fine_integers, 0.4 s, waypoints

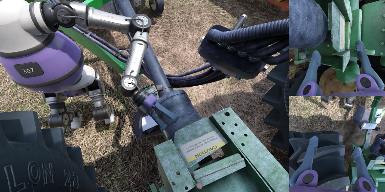R 371 63 1168, 0 0 -100, 0 100 0, 100. L 548 612 879, 70 62 -35, 20 30 93, 100. Camera 804 532 1444, -58 1 -82, 14 99 -9
37113,6261,116794,-5,31408,27,10000,54779,61159,87905,8256,20716,13784,10000

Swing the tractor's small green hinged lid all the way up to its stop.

37120,6264,116795,-4,31409,24,10000,58695,64612,85972,7586,18944,15375,10000
